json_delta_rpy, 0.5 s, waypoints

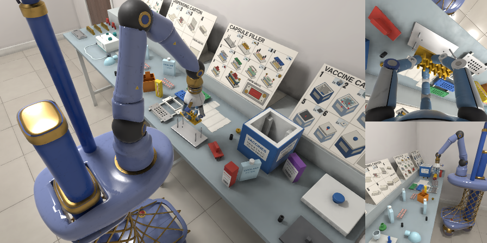R 393 51 142, 3 1 -100, -4 100 0, 24, tips 0 -19 145, 17 10 145, -19 10 146. Base. Camera -159 -570 906, 44 57 -69, 79 -62 0

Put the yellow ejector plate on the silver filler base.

{"arm": {"position": {"x": -0.7, "y": 7.2, "z": -24.3}, "rotation": {"roll": 0.6, "pitch": 0.8, "yaw": 1.0}, "grip": 0.07, "thumb": {"thumb_x": 0.0, "thumb_y": 14.0, "thumb_z": -6.4}, "index": {"index_x": -18.0, "index_y": -11.0, "index_z": -10.0}, "middle": {"middle_x": 20.0, "middle_y": -12.0, "middle_z": -12.0}}, "base": {"forward": 0.1, "left": -0.2, "turn_left": 0.0}}
